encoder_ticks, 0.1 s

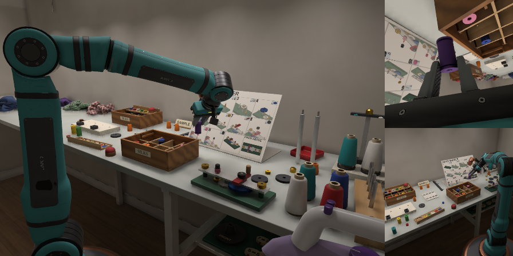R joints 11 -3 109 44 82 -106, 623 49 961, 6 69 -72, -100 8 0, 26. Base. Camera 62 -814 1220, 51 82 -26, 85 -53 -1
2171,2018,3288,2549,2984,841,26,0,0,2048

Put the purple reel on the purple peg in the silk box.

2113,2013,3303,2531,3041,771,0,0,0,2048
